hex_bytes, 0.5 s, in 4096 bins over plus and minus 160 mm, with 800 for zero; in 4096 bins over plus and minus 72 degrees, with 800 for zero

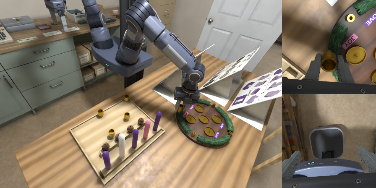R -417 307 817, 0 100 0, -72 0 70, 110. L 255 548 482, 0 100 0, 99 0 -11, 28. Base. Camera 643, 6 69 72, 100 -9 0

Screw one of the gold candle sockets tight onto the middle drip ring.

8008008008008008000007AFDAC75F8017FB518FFF800800800
